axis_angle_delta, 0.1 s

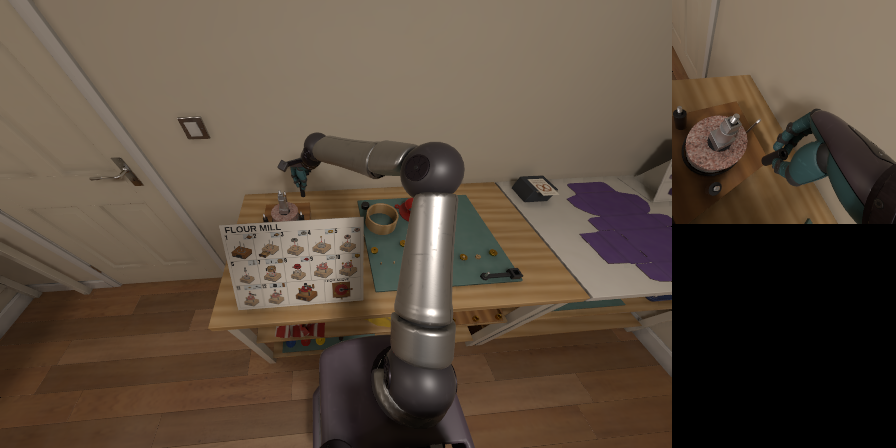R 684 227 216, 1 0 -100, 86 51 1, 10, tips 15 33 124, 24 57 125, 7 59 125, -10 42 56, -22 42 51. Base. Camera 20 148 759, 65 -5 -76, -8 -100 0

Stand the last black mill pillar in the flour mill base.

position: 2.8 5.9 1.5; rotation: -0.01 -0.04 1.00 5.8; gripper: 0.0; thumb: 0.1 1.0 -0.3; index: -0.1 -0.5 -0.2; middle: 0.0 -0.4 -0.2; ring: 0.0 -0.1 0.1; little: 0.1 0.0 0.0
base: 0.0 0.0 0.0
